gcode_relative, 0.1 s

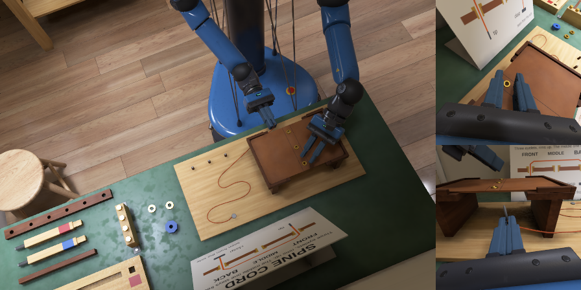R 458 -135 66, 100 5 -6, 6 -99 15, 3. L 635 -95 153, 41 -71 -58, -87 -50 1, 20. Base. Camera 997 -394 1375, -38 5 -92, 36 93 -10

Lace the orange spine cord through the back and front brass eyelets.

T1 G91 G1 X3.0 Y8.2 Z1.0 A2.6 B-2.0 C-1.1 S4.5
